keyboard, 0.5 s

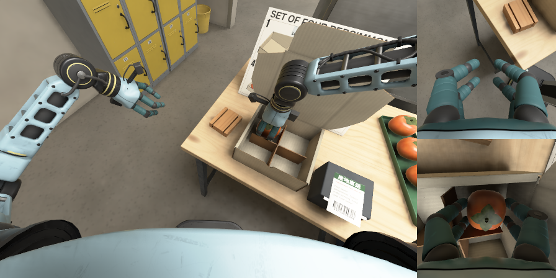R 206 472 330, 9 99 14, 52 -17 84, 59, tips 19 -38 131, 19 37 131, -19 38 132, -19 -38 131. L -174 420 384, 55 79 28, 46 0 -89, 23, tips 19 20 131, 19 -19 131, -19 -20 131, -19 20 131. Base. Camera 525, 0 86 51, 100 0 0

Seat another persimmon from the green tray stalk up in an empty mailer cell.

R> a2 r52 s5
